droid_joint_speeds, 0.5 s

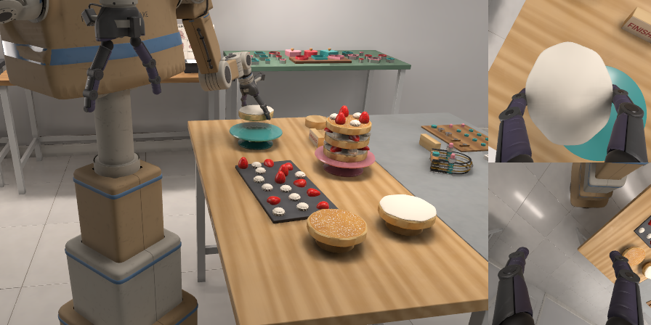R joints 128 32 -109 107 -84 31 71, 367 -251 1300, 0 0 -100, 0 100 0, 126, tips 0 -74 146, 0 74 147. L joints 6 16 112 83 -9 -77 62, -29 728 956, 8 38 -92, 98 -22 0, 123, tips 0 69 147, 0 -71 147. Torso joints 731. Base. Camera 1002 -769 1522, -54 74 -40, 80 60 3

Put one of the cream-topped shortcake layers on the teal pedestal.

[0.00, 0.00, 0.00, 0.01, 0.00, 0.00, 0.01, 0.00, 0.000, 0.000, 0.000, 0.000, 0.000, 0.000, 0.00, 0.00, 0.01, 0.00, 0.00, 0.00, 0.00, 0.14, 0.000, 0.000, 0.000, 0.000, 0.000, 0.000, 0.000, 0.080, -0.122, 0.002]
